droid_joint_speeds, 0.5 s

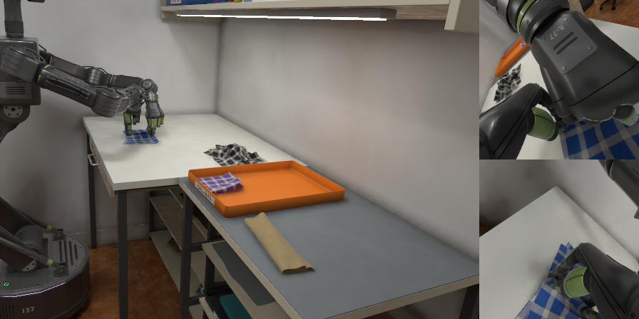R joints 67 25 -79 89 88 -58 -34, 455 21 826, 1 0 -100, -1 100 0, 0, tips 14 34 125, 24 47 124, 8 50 125, -10 43 56, -22 42 51. L joints 68 15 -72 59 96 -65 -55, 554 -3 826, 0 -1 -100, -2 100 -1, 0, tips 17 -34 124, 25 -48 125, 7 -48 125, -10 -42 56, -22 -42 51. Torso joints 386. Base. Camera 141 -1862 1318, 41 86 -30, 91 -41 7

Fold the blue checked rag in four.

[0.06, 0.04, 0.05, 0.07, 0.04, -0.07, 0.04, 1.00, 0.000, 0.000, 0.000, 0.000, 0.000, 0.000, 0.000, 0.000, 0.000, 0.000, 0.000, 0.000, 0.000, 0.000, 0.000, 0.06, 0.05, 0.02, 0.08, 0.02, -0.06, 0.06, 1.00, 0.001, -0.003, 0.000, 0.000, 0.000, 0.000, 0.000, 0.000, 0.000, 0.001, -0.003, 0.000, 0.000, 0.000, 0.000, 0.000, 0.000, 0.000, 0.000]
